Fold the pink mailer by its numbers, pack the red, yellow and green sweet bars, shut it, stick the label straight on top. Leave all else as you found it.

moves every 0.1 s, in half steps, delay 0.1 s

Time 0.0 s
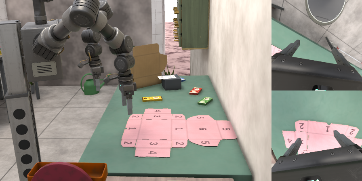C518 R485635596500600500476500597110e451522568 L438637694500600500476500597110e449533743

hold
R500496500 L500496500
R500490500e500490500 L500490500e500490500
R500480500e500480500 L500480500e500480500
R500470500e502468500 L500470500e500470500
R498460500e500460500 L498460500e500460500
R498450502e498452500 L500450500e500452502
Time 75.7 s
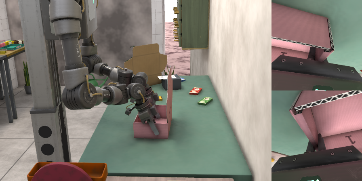C518 R518661584542590493517500599010e445597534 L523665643541591493517500599010e435599681

hold
hold
hold
R500500500 L500500500500500500500
hold
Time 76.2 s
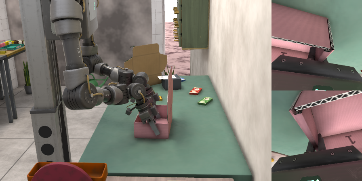C518 R519661584542590493517500599010e445597534 L524665643540591493517500598010e435599681

hold
hold
R500500500500500500534 L500500500500500500540
L500500500500500500540
L500500500500500500540
L500502500500500500540
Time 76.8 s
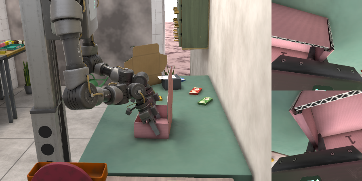C518 R519661584543590493517500599015e445597534 L524665643540591493517500599018e435599681

L500502500500500500540
L500502500500500498529
hold
hold
R498498500 L500500500
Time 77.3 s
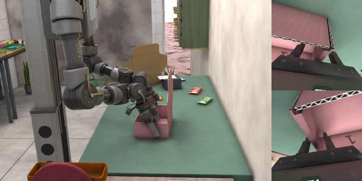C518 R519661584542590493517500599044e445597534 L524665643540591493517500598076e435599681

R496490498 L498494500500500498500
R492478498 L496480500
R490452499498498500500 L492450502
R488430503500498502500 L492422502500498498500
R486422505512496507500 L490412501496494492500
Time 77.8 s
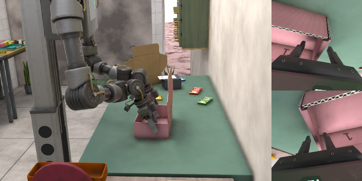C518 R517654584543590493516500599044e448595531 L522658643541591493517500599076e434599683

R484426505521494511500 L492416502495488488500
R464430492519486511500 L477428521491480483500
R441436477507472510500 L459444550491474483500
R434448454493464510500e438490464 L444466577491468485500e454492568
R446462429482464505500e472476428 L439482593491468485500e432486570
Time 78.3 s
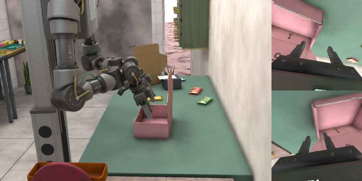C518 R508636582534594508503490599044e434596530 L517640649552585494503505600076e435599696

R463474408474466501500e496464398 L436496599491468487500e415478579
R474482396470470498500e506450386 L436498601493472490500
R480482397466472496500e521438381 L434498600492474494500
R483484403464472496500e529428383 L434498600492478496500
R486486423470474494500e534430400 L436498601494480496500
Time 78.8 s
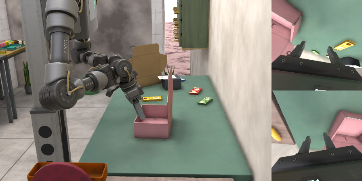C518 R500630559534594494477514596044e432586506 L501639673559580502479513597076e416592716

R493490446476478495500e535436420 L436498603496482498500
R496496472486486495500e527458451 L436498601496484500500
R497498488e513480479 L436498601496486504500
R498500500500498500500e500498496 L434498598498488506500
R498500502 L433496596500488506500
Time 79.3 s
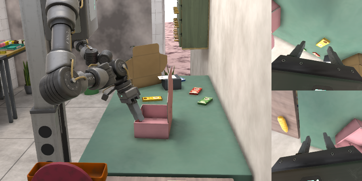C518 R499628549539591486465529589044e439573489 L485638698559581507466517592076e406575743

L427496594500488508500
L425496588500488508500
L419496588501486510500
L415496583503486512500
L411496579503486512500
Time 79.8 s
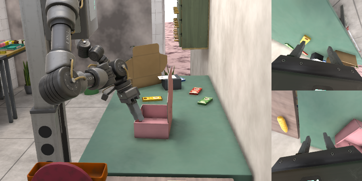C518 R499628549539591486465529589044e439573489 L466637721552584513455515588076e405551762

L410496575503486512500
L408496573503484512500
L408496573503482512500
L408496573503478512500e525450525
L412496573503478512500e533458522
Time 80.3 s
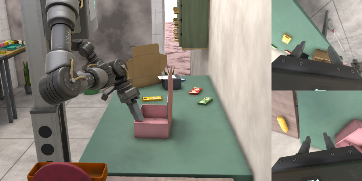C518 R499628549539591486465529589044e439573489 L443636740541589521442507581076e407533771

L427496560503480512500e527468516
L448498543503482512500e520480509
L471498524504488508500e514492505
L487498509
hold
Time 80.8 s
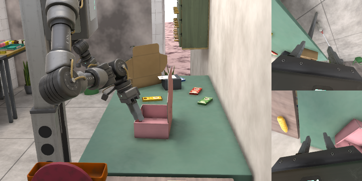C518 R499628549539591486465529589044e439573489 L429635751529591528431500572076e413526775

hold
hold
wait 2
R498498500 L500500500
hold
hold
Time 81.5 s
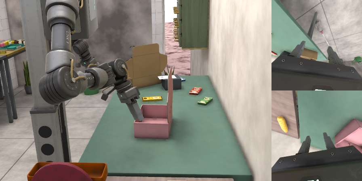C518 R498628549539591486465529589044e439573489 L429635751529591528431500572076e413526775

hold
B500500499
B500500492
B499500481
R498500498 B498500467
B498500454
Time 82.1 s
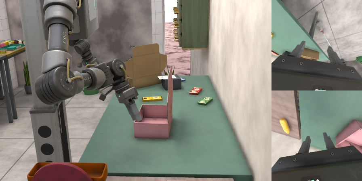C518 R496628546538591485468529590044e436573489 L433635751530591527433500574076e417526775

B497500443
L502498500 B497500435
B496500427
R498500500 L502500500 B496500422
B496500420
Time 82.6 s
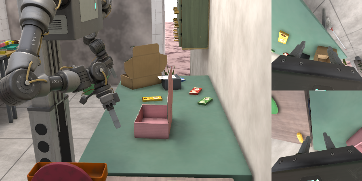C518 R476628531534591477489529595044e407572488 L461635744536591520451500587076e447526772

B496500420
B496500422
B496500427
B497500434
B497500442
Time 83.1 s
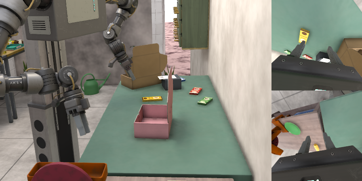C518 R447628519526591468515529595044e369572496 L491635728540591510477500597076e487526758

B498500452
B498500464
R502500500 L498500502 B499500477
B499500490
hold
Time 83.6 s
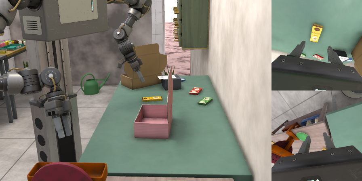C518 R432628516522591465528529592044e349572505 L504635717541591504491500600076e506526746

R502498500
L498500500
hold
hold
hold
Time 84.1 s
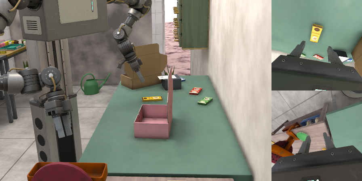C518 R432628516522591465528529592044e349573506 L504635717541591504491500600076e506526745

hold
R500510500e500510500 L500510500e500510500
R500526500e500526500 L500526500e500526500
R500540500e500540500 L500540500e500540500
R500542500e500544500 L500542500e502542500
R500532500e500536500 L500532500e502534500
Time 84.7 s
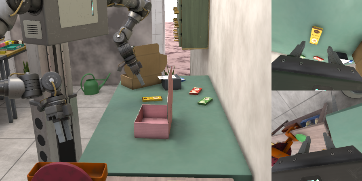C518 R432634516522591465528529592044e349577506 L504640717541591504491500600076e506531746

R500516500 L500514500
hold
L500500500
hold
R500500500
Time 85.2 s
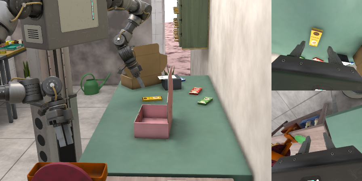C518 R432637516522591465528529592044e349581506 L504643717541591504491500600076e506535746

L500500500500500500487
L506510498500500504500
L516524497500502508500
L536546498500502508500
L554570497500504506500
L558580497
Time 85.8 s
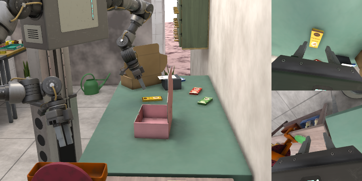C518 R432637516522591465528529592044e349581506 L507648717537593504492500600063e509534744

L548574499
L530556500500500502500
L516540501
L508522500
hold
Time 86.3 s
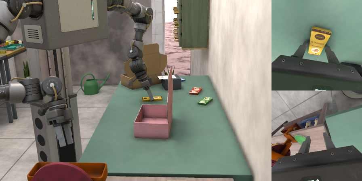C518 R432637516522591465528529592044e349581506 L517664717536593503493500600063e508543742

hold
hold
hold
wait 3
L500500502500500500497
hold
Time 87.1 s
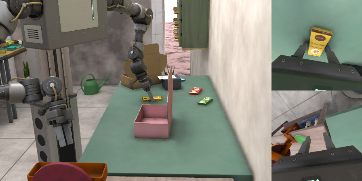C518 R432637516522591465528529592044e349581506 L518665717536593503493500600063e508543742

L498500500500500500497
hold
L500498500500500500497
hold
L500500500500500500497
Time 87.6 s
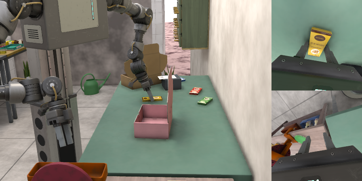C518 R432637516522591465528529592044e349581506 L518665717536593503493500600054e508543742

hold
L500500500500500500497
hold
L500500500500500500497
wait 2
L500488500
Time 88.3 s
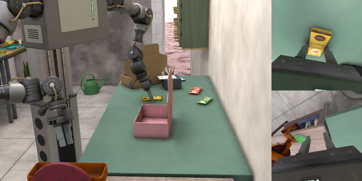C518 R432637516522591465528529592044e349581506 L518665717536593503493500600050e508543742

L500476500
L500458500500494504500
L498442498499490510500
L500422498497490512500
L500410492495496510500
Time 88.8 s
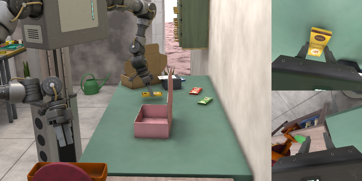C518 R432637516522591465528529592044e349581506 L518656717532595504489500599050e513536742

L500412470494504508500
L499424442490510503500
L497452414486518501500
L494480393484522499500
L495496382484528497500
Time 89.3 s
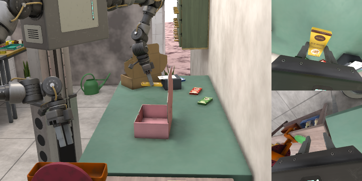C518 R432637516522591465528529592044e349581506 L517639704527596494496507600050e525519737

L495500380484528495500
L497500382484530493500
L497500378484528493500
L495500378486526491500
L495498380490524491500
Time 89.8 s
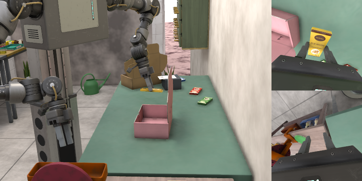C518 R432637516522591465528529592044e349581506 L516639674528593476520519596050e519532739

L495498382494520492500
L497498382498514492500
L495500380502508492500
L495500380506502492500
L494500391510494495500e497620408
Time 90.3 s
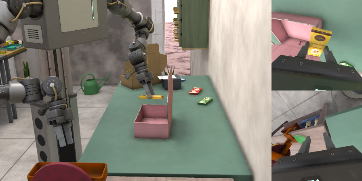C518 R432637516522591465528529592044e349581506 L515639645531590470534519592050e509558734

L495498402514490499500e520604389
L499502404518484499500e515602373
L500508400524476501500e488610353
L503518402522476501500
L509534418514486501500
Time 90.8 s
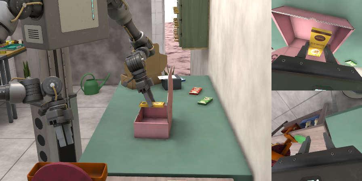C518 R432637516522591465528529592044e349582506 L514640619535593489521504598050e508587706

L513558445
L511578475
L504586496
L500580504
L498564504
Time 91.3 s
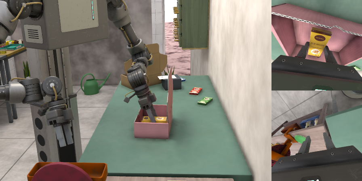C518 R432637516522591465528529592044e349581506 L516657609536593494517500598050e504596689

L500540500
L500524500
L500510502
hold
hold
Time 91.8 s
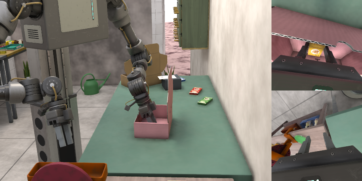C518 R432637516522591465528529592044e349581506 L516665609536593494518500598050e503597688

hold
L500500500500500500526
hold
hold
hold
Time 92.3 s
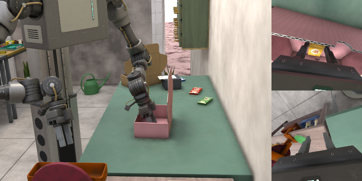C518 R432637516522591465528529592044e349581506 L516665609535593494518500598062e503597688

hold
hold
L500498500
L498484500
L496466500
L492440502
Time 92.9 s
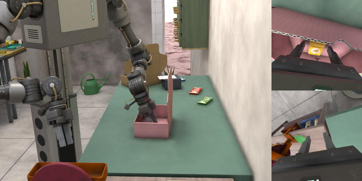C518 R432637516522591465528529592044e349581506 L516663609535593494518500598076e504597688

L488420503
L488408505498504504500
L491406514498506506500
L503432546497498510500
L519464581497484510500
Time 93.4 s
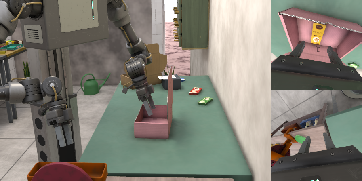C518 R432637516522591465528529592044e349581506 L514642611533594491520502598076e503595692

L528490608502474508500
L532498616504472504500
L532500616506472500500
L532498616508474496500e492454576
L532496614510474493500e510444575
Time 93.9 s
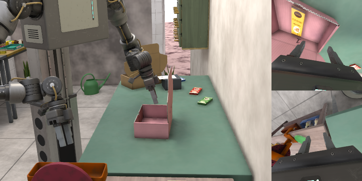C518 R432637516522591465528529592044e349581506 L520639637529596499499501600076e492591710

L532496616513474489500e518434573
L534496616513474487500e526424572
L538496614511474483500e534416568
L544496609509474480500
L552496605509472478500
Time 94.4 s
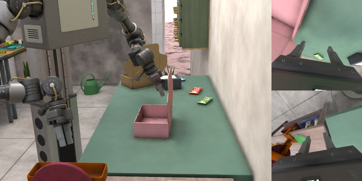C518 R432637516522591465528529592044e349581506 L529638665537592515477494597076e496574728

L565498592505472480500
L580500583503470482500
L583504565499472490500e376602455
L583504551498472494500e377630411
L586510539496472500500
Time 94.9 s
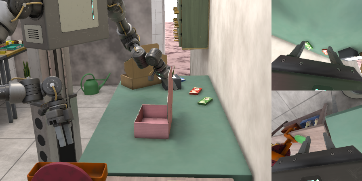C518 R432637516522591465528529592044e349581506 L546638685544586526454497588076e486575732

L599512530494470504500
L607518520492466508500
L614520510487464511500
L610518502485466513500
L604518496483466517500
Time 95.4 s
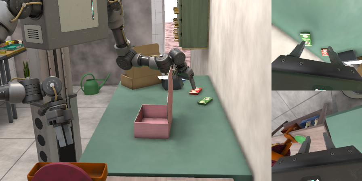C518 R432637516522591465528529592044e349581506 L571642691531590531431499572076e483598700

L593514491483470515500
L569510490483476511500
L540506492488484505500
L518502497494490502500
hold
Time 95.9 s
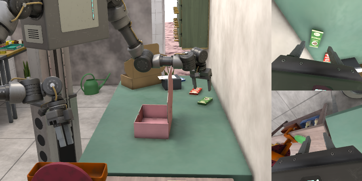C518 R432637516522591465528529592044e349581506 L589645690515596524417499556076e507597680

hold
hold
L500500498
hold
hold
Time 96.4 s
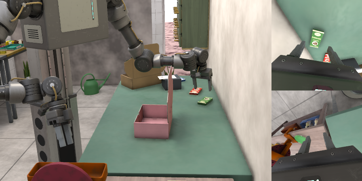C518 R432637516522591465528529592044e349581506 L589644690516596524416500555076e508597680

L500500498
hold
hold
hold
L504514506500500500487
L509532513
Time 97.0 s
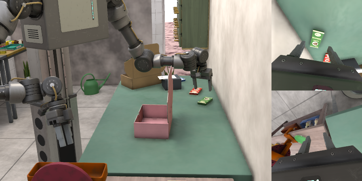C518 R432637516522591465528529592044e349581506 L589645690516596524416500555076e508597679

L515560521
L521576525
L521578525
L519566523
L511546517
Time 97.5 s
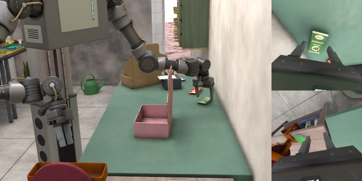C518 R432637516522591465528529592044e349581506 L594660695515596524416499555067e512597670

L505530510
L502514504
L500504502498500500500
hold
hold
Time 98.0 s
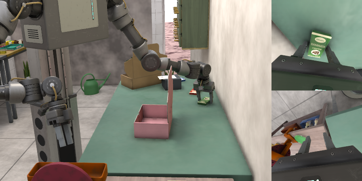C518 R432637516522591465528529592044e349581506 L595666697515596523416500555063e515595668

hold
L500500500500500500497
hold
L500500500500500500497
hold
L500500500500500500497
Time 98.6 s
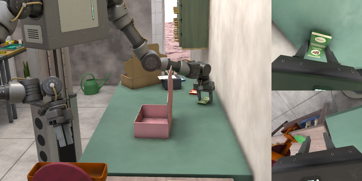C518 R432637516522591465528529592044e349581506 L595666697515596523416500555057e515595668

hold
L500500500500500500497
hold
L500500500500500500497
hold
hold
L500500500500500500497
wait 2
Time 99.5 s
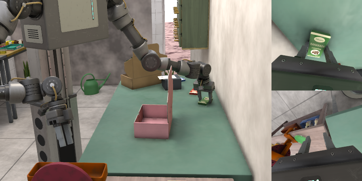C518 R432637516522591465528529592044e349581506 L595666697515596523416500555052e515595668

L500488500
L500476500502500498500
L500456500507500490500
L498440500513500485500
L498420500515500483500
L494410502515504485500
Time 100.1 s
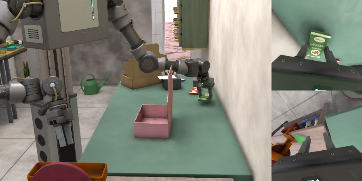C518 R432637516522591465528529592044e349581506 L595658697520594527417502555052e510597670

L472414500515516489500
L442430501516530495500
L410462497516542503500
L390490494516546507500
L382506489512538509500
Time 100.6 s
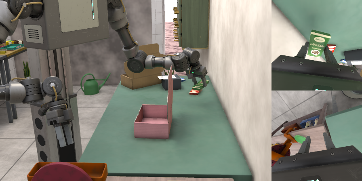C518 R432637516522591465528529592044e349581506 L585640697533588534428500569052e495600689

L383506485509530511500
L385502482507524512500
L383500479505520514500
L381500477501518516500
L381500473499518518500
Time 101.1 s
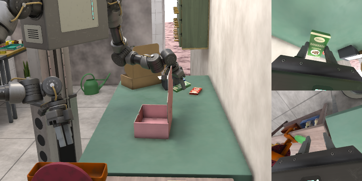C518 R432637516522591465528529592044e349581506 L556641692534588532449489585052e476593712

L388500462497518518500
L395500448497520518500
L402500432495520516500
L412500421493520514500
L423500410491520512500
